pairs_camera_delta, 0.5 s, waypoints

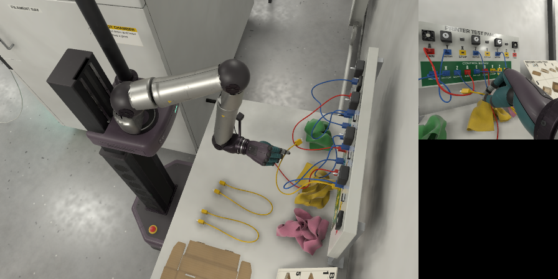R 273 46 1246, 95 15 26, 22 24 -95, 0, tips 15 39 125, 17 51 126, 6 45 63, -10 43 56, -22 42 51. Base. Camera 1276, -14 -50 -85

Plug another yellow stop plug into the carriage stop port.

position x=+7 y=-24 z=-39 rotation rx=+0.1 ry=+0.3 rz=+0.4 thumb thumb_x=+2 thumb_y=+21 thumb_z=-8 index index_x=+4 index_y=-18 index_z=-8 middle middle_x=+0 middle_y=-1 middle_z=+1 ring ring_x=+0 ring_y=+0 ring_z=+0 little little_x=+1 little_y=-1 little_z=+0 | base forward=+0 left=+0 turn_left=+0.0
